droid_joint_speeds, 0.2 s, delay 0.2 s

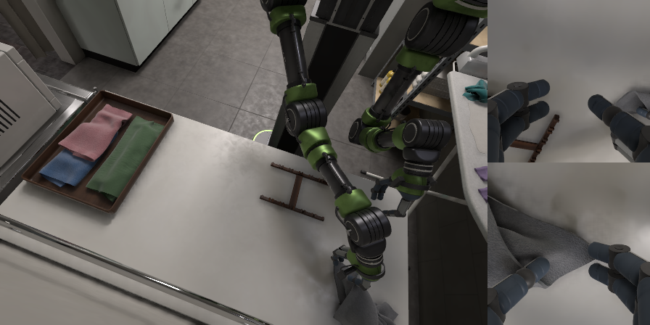R joints -35 52 48 10 -58 166, 681 221 889, 4 4 -100, -68 -73 -6, 37, tips 0 -27 146, 12 26 147, -12 27 147. L joints 4 7 142 -10 -99 -167, 485 265 986, 19 -2 -98, 91 37 17, 37, tips 0 28 145, 12 -26 146, -12 -26 146. Torso joints 546. Base. Camera 861 -110 1628, -48 -8 -87, -32 94 9

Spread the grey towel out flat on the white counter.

[-0.01, 0.27, -0.62, 0.00, 0.25, -0.04, 0.71, 0.000, 0.000, 0.000, 0.000, 0.000, 0.000, 0.000, 0.000, 0.000, 0.00, 0.00, 0.00, 0.00, 0.00, 0.00, 0.71, 0.000, 0.000, 0.000, 0.000, 0.000, 0.000, 0.000, 0.000, 0.000, 0.000, 0.000, 0.000, 0.00]
